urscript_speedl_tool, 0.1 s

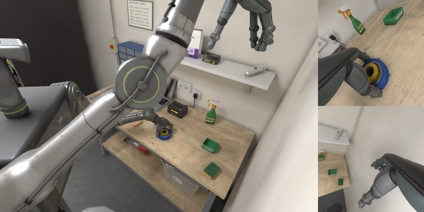R 220 136 493, 0 100 0, 99 0 11, 114, tips 18 -13 147, 25 124 148, 5 125 149, -15 125 145, -33 123 122. L 62 932 915, 0 100 0, -90 0 -45, 103, tips 18 3 148, 29 -118 149, 7 -117 149, -12 -51 67, -26 -49 61. Camera 957, 1 59 81, 100 -2 0

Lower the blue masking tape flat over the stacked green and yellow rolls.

speedl(in_tool([0.000, 0.000, 0.000, 0.00, 0.00, 0.00]), a=5) # right
rq_move(0) # right
set_thumb([0.000, 0.000, 0.000]) # right
set_index([0.000, 0.000, 0.000]) # right
set_middle([0.000, 0.000, 0.000]) # right
set_ring([0.000, 0.000, 0.000]) # right
set_little([0.000, 0.000, 0.000]) # right
speedl(in_tool([0.000, 0.000, 0.000, 0.00, 0.00, 0.00]), a=5) # left
rq_move(58) # left
set_thumb([0.000, 0.000, 0.000]) # left
set_index([0.000, 0.000, 0.000]) # left
set_middle([0.000, 0.000, 0.000]) # left
set_ring([0.000, 0.000, 0.000]) # left
set_little([0.000, 0.000, 0.000]) # left
